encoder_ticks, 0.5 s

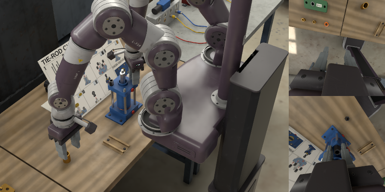R joints -13 32 34 104 0 11 137, 380 -115 173, 0 0 -100, -83 56 0, 25. L joints 45 2 34 118 0 26 -45, 256 386 302, 0 0 -100, 0 -100 0, 46. Torso joints 885. Base. Camera -432 974 1321, 42 -60 -67, -82 -57 0
1902,2414,2430,3227,2050,2172,3603,25,2563,2065,2440,3393,2049,2338,1532,46,885,0,0,2048

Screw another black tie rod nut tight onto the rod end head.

1904,2410,2438,3222,2063,2174,2835,25,2563,2065,2440,3393,2049,2338,1531,46,885,0,0,2048
